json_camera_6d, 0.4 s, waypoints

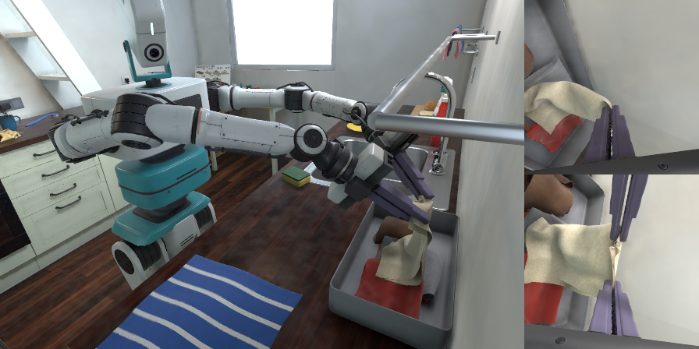R 299 83 579, 84 55 6, 45 -62 -64, 3. L 346 45 651, 30 78 -55, 44 -62 -65, 4. Base. Camera 1444, -6 -90 -44
{"right": {"position": [0.299, 0.083, 0.579], "rotation": [0.315, -0.564, 0.764, 0.451, -0.619, -0.643], "gripper": 0.003}, "left": {"position": [0.346, 0.045, 0.651], "rotation": [0.847, 0.042, 0.530, 0.437, -0.622, -0.649], "gripper": 0.004}, "base": [0.000, 0.000, 0.000]}

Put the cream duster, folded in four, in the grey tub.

{"right": {"position": [0.326, 0.122, 0.583], "rotation": [0.305, -0.549, 0.778, 0.396, -0.670, -0.628], "gripper": 0.000}, "left": {"position": [0.374, 0.084, 0.653], "rotation": [0.856, -0.009, 0.517, 0.381, -0.666, -0.642], "gripper": 0.002}, "base": [0.000, 0.000, 0.000]}
